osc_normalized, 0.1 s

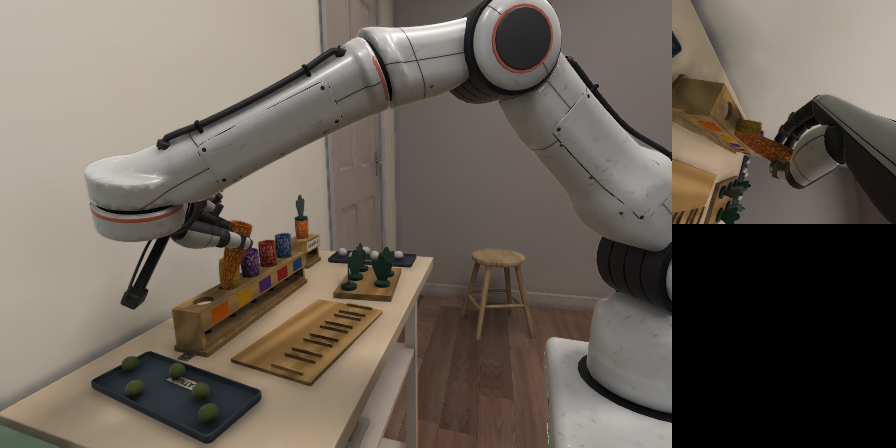R 692 107 958, -11 -89 -45, 95 -22 21, 32, tips 21 38 177, 33 91 179, 9 92 178, -15 61 79, -31 59 72. Base. Camera 227 621 1103, 44 -88 -19, -90 -44 -4

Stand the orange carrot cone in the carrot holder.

[0.058, 0.043, 0.006, -0.062, 0.060, 0.069, 0.74, 0.000, 0.000, 0.000, 0.000, 0.000, 0.000, 0.000, 0.000, 0.000, 0.000, 0.000, 0.000, 0.000, 0.000, 0.000, 0.000, 0.000, 0.000]
